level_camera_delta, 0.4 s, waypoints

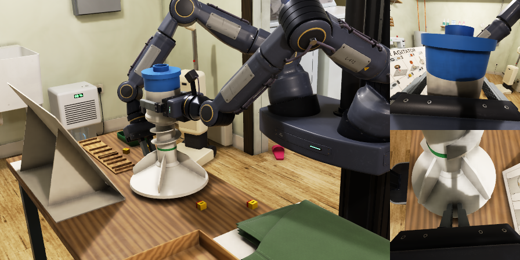R -162 565 1334, 28 87 -41, -83 0 -56, 10. L -114 350 1262, -68 0 73, 73 0 68, 110. Base. Camera 1356, -2 34 94, 100 5 0

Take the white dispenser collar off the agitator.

R500500500 L500500500500500500460 B500500500
